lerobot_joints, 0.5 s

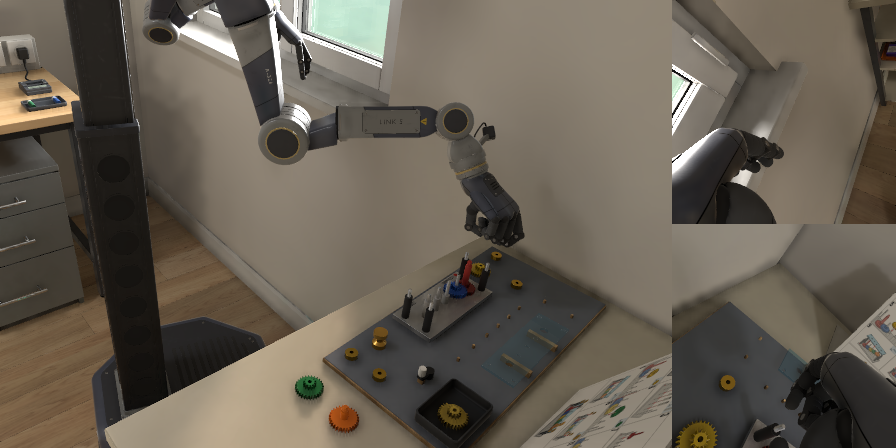R joints 23 23 5 73 -26 -67 42, 498 -482 115, 0 0 -100, 42 -91 0, 15, tips 17 26 107, 17 68 108, 6 44 74, -10 40 66, -21 39 60. L joints -92 -39 77 137 34 -93 20, 315 178 253, -16 6 -98, -93 34 17, 96, tips 15 12 123, 21 -106 124, 4 -106 125, -13 -107 122, -28 -104 102. Torso joints 732. Base. Camera -163 -1142 671, 39 76 -53, 91 -41 8
{"right_j1.pos": 22.9, "right_j2.pos": 23.2, "right_j3.pos": 4.6, "right_j4.pos": 73.3, "right_j5.pos": -25.6, "right_j6.pos": -67.4, "right_j7.pos": 41.6, "right_grip.pos": 16, "right_thumb_x.pos": 17.1, "right_thumb_y.pos": 25.8, "right_thumb_z.pos": 106.7, "right_index_x.pos": 17.1, "right_index_y.pos": 68.0, "right_index_z.pos": 107.5, "right_middle_x.pos": 6.0, "right_middle_y.pos": 43.5, "right_middle_z.pos": 74.2, "right_ring_x.pos": -10.2, "right_ring_y.pos": 39.8, "right_ring_z.pos": 66.4, "right_little_x.pos": -21.2, "right_little_y.pos": 38.8, "right_little_z.pos": 59.7, "left_j1.pos": -91.6, "left_j2.pos": -38.8, "left_j3.pos": 77.2, "left_j4.pos": 136.9, "left_j5.pos": 34.0, "left_j6.pos": -93.0, "left_j7.pos": 19.6, "left_grip.pos": 100, "left_thumb_x.pos": 15.0, "left_thumb_y.pos": 12.1, "left_thumb_z.pos": 123.1, "left_index_x.pos": 21.1, "left_index_y.pos": -105.7, "left_index_z.pos": 124.2, "left_middle_x.pos": 4.0, "left_middle_y.pos": -106.2, "left_middle_z.pos": 125.3, "left_ring_x.pos": -12.5, "left_ring_y.pos": -106.9, "left_ring_z.pos": 121.6, "left_little_x.pos": -28.1, "left_little_y.pos": -104.4, "left_little_z.pos": 102.2, "t1.pos": 732.5, "forward.pos": 0.0, "left.pos": 0.0, "turn_left.pos": 0.0}

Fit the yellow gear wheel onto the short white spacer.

{"right_j1.pos": 22.2, "right_j2.pos": 22.5, "right_j3.pos": 2.0, "right_j4.pos": 63.3, "right_j5.pos": -20.2, "right_j6.pos": -53.4, "right_j7.pos": 33.6, "right_grip.pos": 16, "right_thumb_x.pos": 17.0, "right_thumb_y.pos": 25.8, "right_thumb_z.pos": 106.7, "right_index_x.pos": 17.1, "right_index_y.pos": 67.9, "right_index_z.pos": 107.4, "right_middle_x.pos": 6.0, "right_middle_y.pos": 43.6, "right_middle_z.pos": 74.4, "right_ring_x.pos": -10.3, "right_ring_y.pos": 39.9, "right_ring_z.pos": 66.3, "right_little_x.pos": -20.8, "right_little_y.pos": 38.7, "right_little_z.pos": 59.8, "left_j1.pos": -91.5, "left_j2.pos": -38.8, "left_j3.pos": 77.1, "left_j4.pos": 137.0, "left_j5.pos": 34.0, "left_j6.pos": -92.9, "left_j7.pos": 19.6, "left_grip.pos": 100, "left_thumb_x.pos": 15.0, "left_thumb_y.pos": 12.1, "left_thumb_z.pos": 123.1, "left_index_x.pos": 21.1, "left_index_y.pos": -105.7, "left_index_z.pos": 124.2, "left_middle_x.pos": 4.0, "left_middle_y.pos": -106.2, "left_middle_z.pos": 125.3, "left_ring_x.pos": -12.5, "left_ring_y.pos": -106.9, "left_ring_z.pos": 121.6, "left_little_x.pos": -28.1, "left_little_y.pos": -104.4, "left_little_z.pos": 102.2, "t1.pos": 732.5, "forward.pos": 0.0, "left.pos": 0.0, "turn_left.pos": 0.0}
